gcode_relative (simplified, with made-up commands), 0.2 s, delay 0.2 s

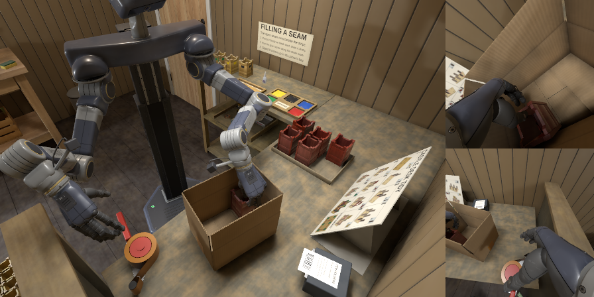R 572 -260 303, -17 49 -86, 99 9 -14, 96, tips 15 -12 123, 21 106 124, 4 107 125, -13 107 122, -29 105 102. L 601 146 133, -17 9 -98, -98 -11 16, 16, tips 15 -31 125, 24 -62 126, 6 -63 126, -10 -40 66, -22 -39 59. Base. Camera 1048 -147 862, -67 31 -67, 44 90 -3

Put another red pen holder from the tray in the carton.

T2 G91 G1 X4.1 Y-3.9 Z44.8 A0.0 B0.0 C0.0 S16.3
